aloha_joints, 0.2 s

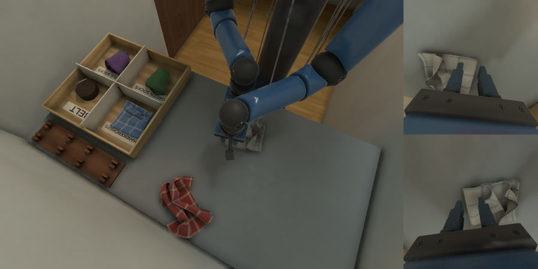R joints -41 -12 114 -1 -98 27, 309 -22 52, 7 4 -100, -24 97 2, 33. L joints -32 8 92 3 -105 -134, 408 1 52, -8 0 -100, 23 -97 -2, 33. Torso joints 701. Base. Camera 664 68 731, -30 -22 -93, -50 86 -4
[-0.556, 0.144, 1.614, 0.044, -1.829, -2.341, 0.35, -0.713, -0.202, 1.989, -0.017, -1.706, 0.472, 0.35, 0.701, 0.000, 0.000, 0.000]

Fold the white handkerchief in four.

[-0.556, 0.146, 1.544, 0.053, -1.753, -2.335, 0.35, -0.725, -0.208, 1.928, -0.031, -1.647, 0.482, 0.35, 0.701, 0.000, 0.000, 0.000]
